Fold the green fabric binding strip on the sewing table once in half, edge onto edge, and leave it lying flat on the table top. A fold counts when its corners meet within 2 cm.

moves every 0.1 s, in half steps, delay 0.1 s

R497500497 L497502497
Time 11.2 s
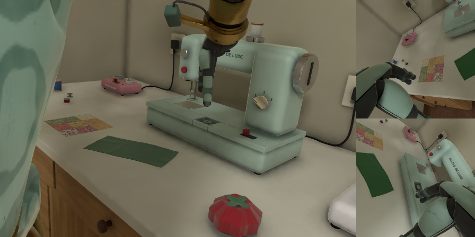C517 R514530388500600500501500600081t513490603i518589604m503590605e521437341 L429522406500600500499500400081t513510603i518411604m503411605e417437348

Rm500499500
Ri498500500m500484499
R499498498i496500500m500463488
Ri496500500m501452468
Ri497500500m502463463
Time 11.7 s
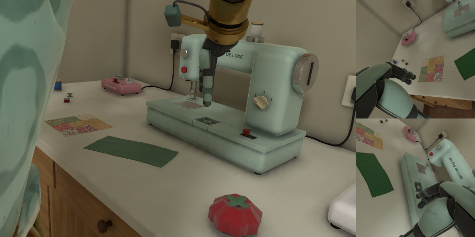C517 R514530388500600500501500600074t513490603i515589604m503564600e521437341 L429522406500600500499500400081t513510603i518411604m503411605e417437348

Rm502482471
Rm501495487
Rm500498494
Rt500501500m500500496
R488510510500496500500t500509501i499492501
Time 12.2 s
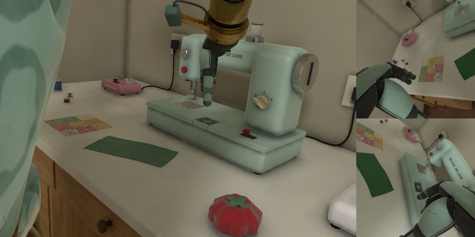C517 R514530388500600500501500600061t513490603i513589604m505536565e521437341 L429522406500600500499500400081t513510603i518411604m503411605e417437348

R475524528500488500500t500512501i500489501
R463538544501482502500t500515501i500487501
R458548554501478502500t500513500i500487500 L497502497
R456554557501474502500t500512500i500487500
R456558555499470502500t500513500i500488500
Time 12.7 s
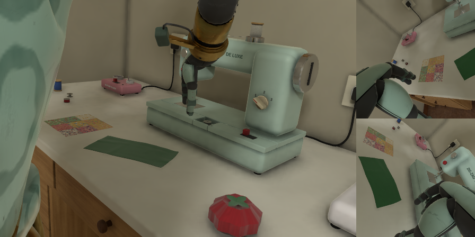C517 R506539399499600499486501599036t513506605i513572605m505537563e520445351 L429522406500600500499500400081t513510603i518411604m503411605e417437348

R457560552499468504500t500512500i500488500
R462560547501468504500t500499500i500499500
R468560539501468504500t501508498i501491498m500500498
R472560533501466504500t500501500i500496500m500500499
R480558525501468504500t500504500
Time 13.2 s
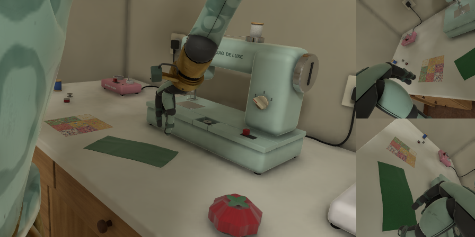C517 R495556412496600497457501590018t513517604i513560605m505537562e522467361 L429522406500600500499500400081t513510603i518411604m503411605e417437348

R490552515501472502500t499502501m500500501
R496542507501476502500t500510498i501491498m500499500
R498532501501482502500t502522493i503479492m500500497
R499518496501490502500t499500500i500501500m500500501
R496506495t499494502m500500501
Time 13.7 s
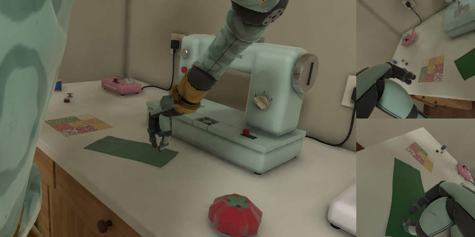C517 R494568416495600495438501579000t514531601i515545601m505537560e525490360 L430522406500600500499500400081t513510603i518411604m503411605e417437348

Ri498513504m500500502
R497496497502500499500t500494501
hold
hold
R496504495
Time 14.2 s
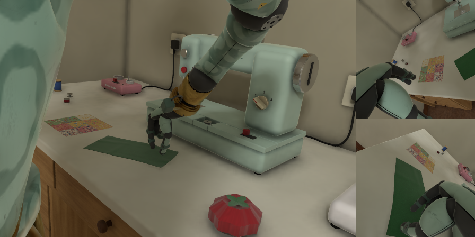C517 R494569416495600496437500578013t513521604i513557605m505537562e525492359 L429522406500600500499500400081t513510603i518411604m503411605e417437348

R496514493
R496518493
R496518495
R496514495
R498510494
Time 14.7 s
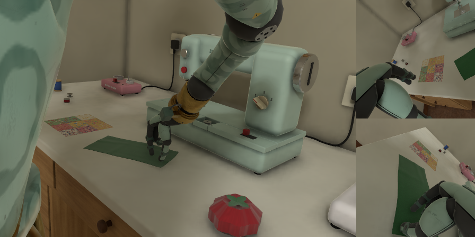C517 R493573415495600496438500578013t513521604i513557605m505537562e524495359 L429522406500600500499500400081t513510603i518411604m503411605e417437348

R499504496
hold
hold
hold
hold
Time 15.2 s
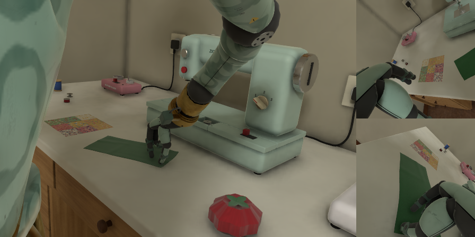C517 R493574415495600496438500578013t513521604i513557605m505537562e523497359 L429522406500600500499500400081t513510603i518411604m503411605e417437348

R496498493
R495496491
hold
hold
R497498497
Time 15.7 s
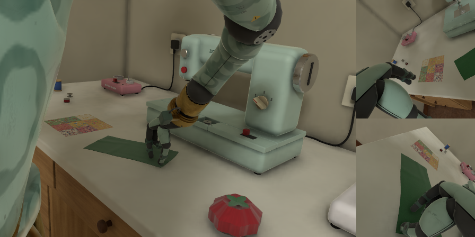C517 R493574415495600496438500578013t513521604i513557605m505537562e523496359 L429522406500600500499500400081t513510603i518411604m503411605e417437348

R497502497
hold
hold
hold
hold
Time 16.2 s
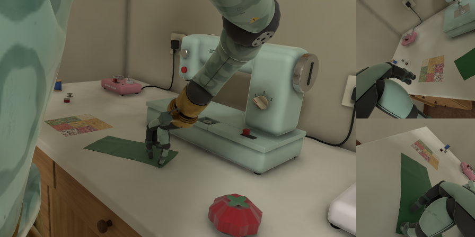C517 R493575415495600496438500578013t513521604i513557605m505537562e523497359 L429522406500600500499500400081t513510603i518411604m503411605e417437348

R498500494
hold
hold
R504500484500502500500t500500501
R510500472500506500500
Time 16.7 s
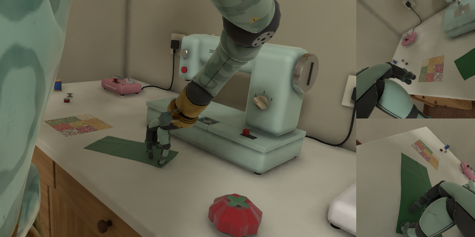C517 R493575415495600496438500578013t513521604i513557605m505537562e523497359 L429522406500600500499500400081t513510603i518411604m503411605e417437348

R519500459500510500500
R524500447500512500500
R527500442500512500500t500497500
R529500442500514500500t500496500
R527500444500514500500
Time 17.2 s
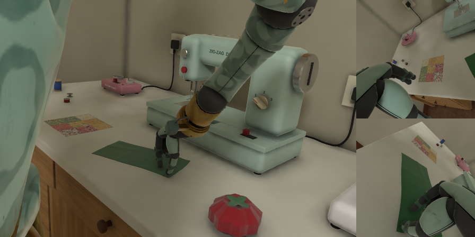C517 R500575403494600497446499584011t513523605i513557605m505537562e532490355 L430522406500600500499500400081t513510603i518411604m503411605e417437348

R525500445500512500500
R524500447498512499500t500497500
R523500451498512499500
R517500459500510500500
R514498469500506500500
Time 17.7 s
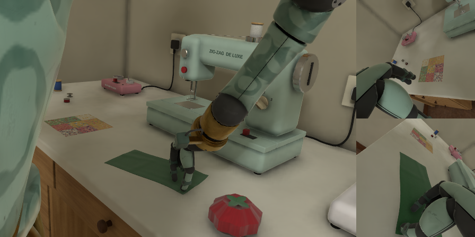C517 R507575390494600497456500590015t513520604i513557605m505537562e539485350 L429522406500600500499500400081t513510603i518411604m503411605e417437348

R508488483500504500500t500499501
R500480494500500500500t500501500i500499500
R498478499500488500500t500506499i500495499m500500499
R498480501500474500500t500502500i500501500m499500500
R501484502500470500500t500501500i500501500m500500501
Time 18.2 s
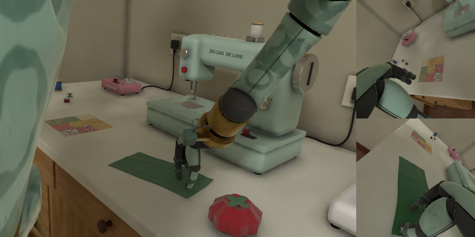C517 R509571387494600497452500588012t513521604i513555605m505537562e542482347 L429522406500600500499500400081t513510603i518411604m503411605e417437348

R506486505500470500500m500500501
R508488506499470498500
R509492508499470498500
R510494512500470500500
R512496511500472500500
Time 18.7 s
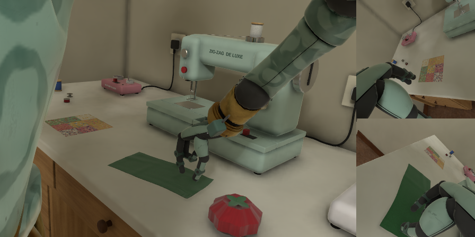C517 R511568389496600495429501571013t513521605i513557605m505537563e546486341 L430522406500600500499500400081t513510603i518411604m503411605e417437348

R509498510500478500500
R507498508500482500500
R503498503500490500500
hold
hold
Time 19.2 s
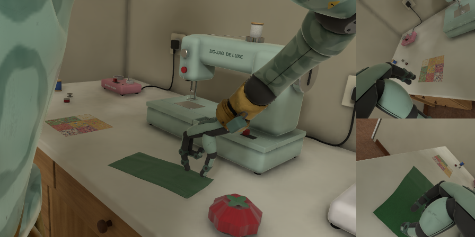C517 R514568392496600494419500558013t513521604i513557605m505537563e545490342 L429522406500600500499500400081t513510603i518411604m503411605e417437348

R498498499
hold
R497506497502498499500
R495518497502494499500
R496524499
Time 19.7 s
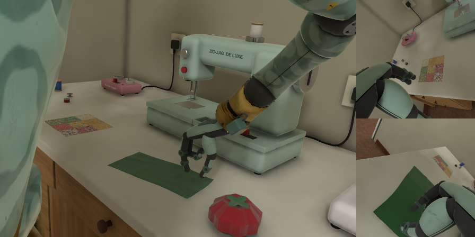C517 R514570392496600495417500557013t513521604i513557605m505537563e544492343 L429522406500600500499500400081t513510603i518411604m503411605e417437348

R498522499500498500500
R499516498
R497514497
R497510497
hold
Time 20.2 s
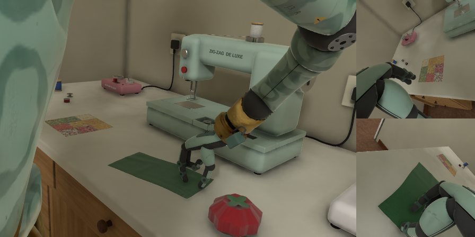C517 R513575393496600494417500556013t513521604i513557605m505537563e542495344 L430522406500600500499500400081t513510603i518411604m503411605e417437348

hold
hold
Rt500504500i499497500
Rt500505500i500496500
hold
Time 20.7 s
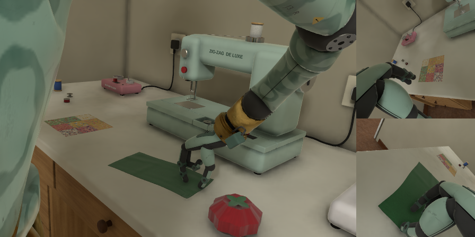C517 R513575393496600494417500556012t513522605i513556605m505537563e542495344 L429522406500600500499500400081t513510603i518411604m503411605e417437348

Rt500505500i500496500
Rt500505500i500496500
Rt500505500i500496500
Rt500505500i501495500
Rt500505500i501495500
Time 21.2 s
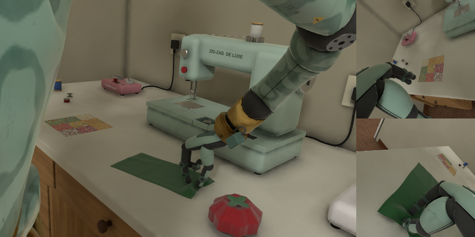C517 R514575393496600494417500556003t513528605i513550605m505537563e542495344 L429522406500600500499500400081t513510603i518411604m503411605e417437348

Rt500505500i501495500
R497500497t499506500i500495500
Rt499502499i500494499
R497502497i501493499
hold
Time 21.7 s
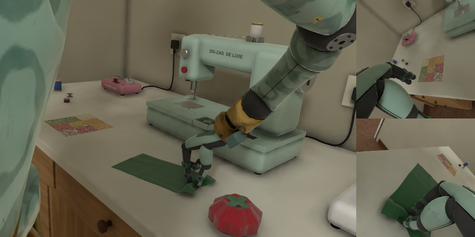C517 R513574393496600494417500556000t513529606i513547606m505537563e542495344 L429522406500600500499500400081t513510603i518411604m503411605e417437348

Rt500509498i501493498m500500499
Rt501514496i502490496m500500497
Rt501515496i502489496
Rm500500497
Rm500500497
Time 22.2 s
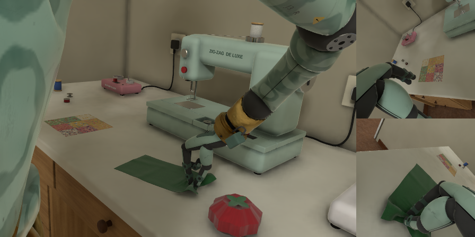C517 R514575393496600494417500556000t513532605i515543605m505537560e542495344 L429522406500600500499500400081t513510603i518411604m503411605e417437348

hold
Rm500500497
hold
R497498497m500500497
R493488498499500498500
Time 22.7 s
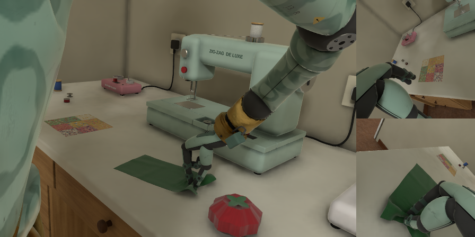C517 R513575393496600494417500556000t513532605i515543605m505537556e542495344 L429522406500600500499500400081t513510603i518411604m503411605e417437348

R488474501500500494500m500500498
R476456511499498488500m500501498
R464446519496498487500
R455450524498500486500
R453462526498500486500
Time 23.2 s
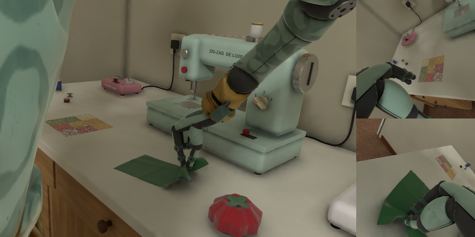C517 R508565396505600493417508555000t513532605i515543605m505538553e541487348 L430522406500600500499500400081t513510603i518411604m503411605e417437348

R455476526497500488500
R460488520498500492500
R476494509501500496500
hold
hold
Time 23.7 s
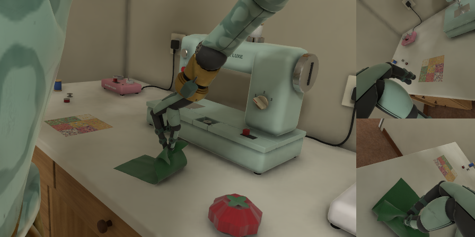C517 R499561402513599491418516555000t513532605i515543605m505538553e532479356 L429522406500600500499500400081t513510603i518411604m503411605e417437348

hold
hold
hold
R496500499
hold
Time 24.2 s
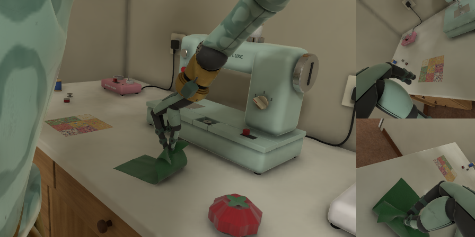C517 R499561402513599492418515555000t513532605i515543605m505538553e532479356 L430522406500600500499500400081t513510603i518411604m503411605e417437348

R497500497
hold
hold
R483502505497500497500
R467506514495500491500
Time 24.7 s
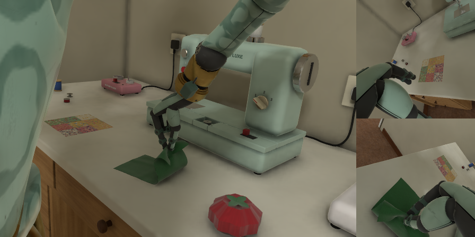C517 R499561402513599491418516555000t513532605i515543605m505538553e532479357 L430522406500600500499500400081t513510603i518411604m503411605e417437348

R454516522492498488500
R449526525492498486500
R454534520492498486500
R465536515492500488500
R477528507495500491500
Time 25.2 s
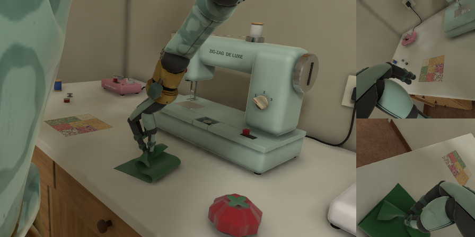C517 R488568408525595483420530552000t513532605i515543605m505538553e515485365 L429522406500600500499500400081t513510603i518411604m503411605e417437348

R486520502498500492500
R493510498
hold
hold
hold
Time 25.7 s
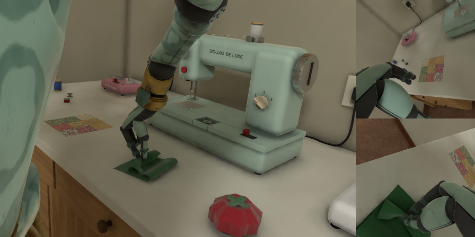C517 R485572410529594481421534551000t513532605i515543606m505538553e507491366 L429522406500600500499500400081t513510603i518411604m503411605e417437347

hold
R500496494
R502496491
hold
hold
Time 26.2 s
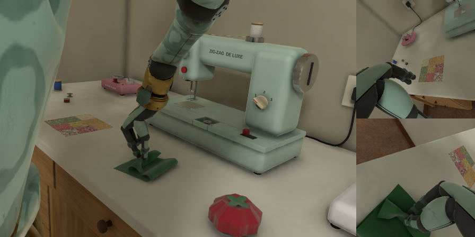C517 R486572410529594482421534551000t513532605i515543606m505538553e508491366 L429522406500600500499500400081t513510603i518411604m503411605e417437348

hold
R499498496502500506500t501508498i500494498
R495498497505502511500t500495500i498507501m500499504
R493498498511502517500t500481500i498522500m500500506
R489498499517500524500t500476500i498523500m500499508
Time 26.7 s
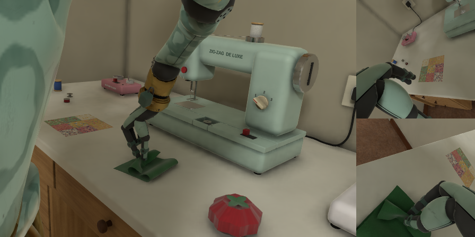C517 R485572410523596484420528553000t513531605i514546606m505537555e509491365 L429522406500600500499500400081t513510603i518411604m503411605e417437348

R486498502518500526500i499522499m500498504
R485498506518500526500m500499503
R481496508514500521500m500500502
R479490508508502514500
R485476505
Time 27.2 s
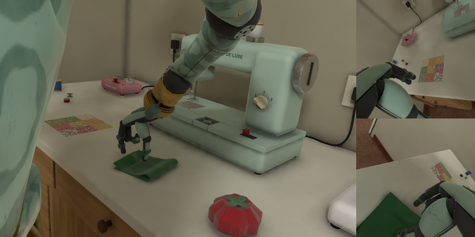C517 R481572413502600498417502555032t512509605i512571605m505536562e517495362 L430522406500600500499500400081t513510603i518411604m503411605e417437348

R493458496501500502500
R506438484
R516426468
R526430459
R529442456498500501500
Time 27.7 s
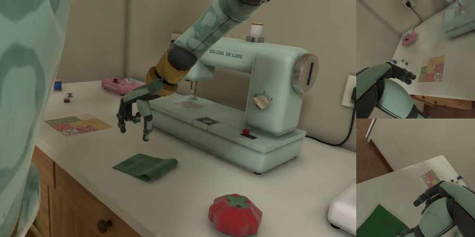C517 R482557410500600499417500555033t512508605i512571605m505536562e524484361 L429522406500600500499500400081t513510603i518411604m503411605e417437348

R526458459
R520470467498500501500
R509484483
R502494493
hold
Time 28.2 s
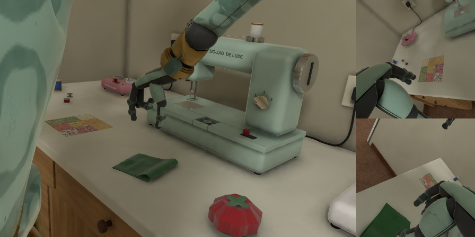C517 R488549402499600499417500556033t512508605i512571605m505536562e533473355 L430522406500600500499500400081t513510603i518411604m503411605e417437348

hold
hold
hold
R497500497
hold
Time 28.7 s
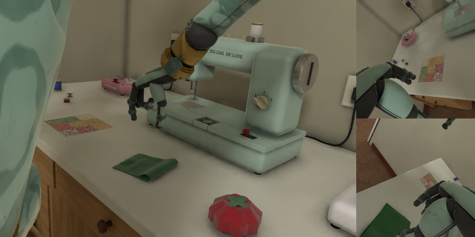C517 R488549403499600498417500555033t512508605i512571605m505536562e533472355 L429522406500600500499500400081t513510603i518411604m503411605e417437348

R498500499
hold
hold
hold
hold
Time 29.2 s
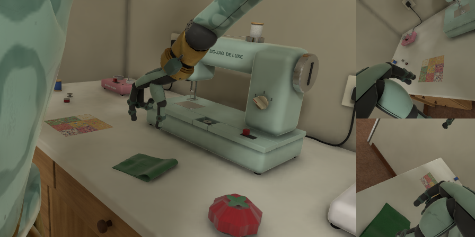C517 R488549403499600498417500555033t512508605i512571605m505536562e533473356 L429522406500600500499500400081t513510603i518411604m503411605e417437348

hold
hold
hold
hold
hold
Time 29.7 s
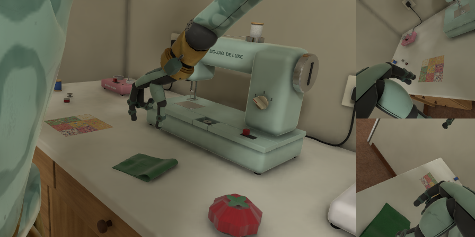C517 R488549403499600498417500555033t512508605i512571605m505536562e533473356 L429522406500600500499500400081t513510603i518411604m503411605e417437348

hold
hold
hold
hold
hold
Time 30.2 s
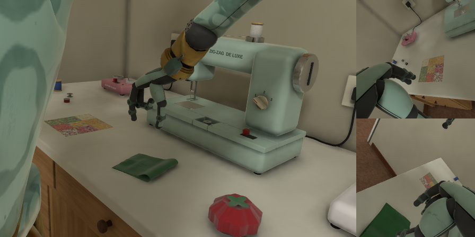C517 R488549403499600498417500555033t512508605i512571605m505536562e533473356 L429522406500600500499500400081t513510603i518411604m503411605e417437348

done
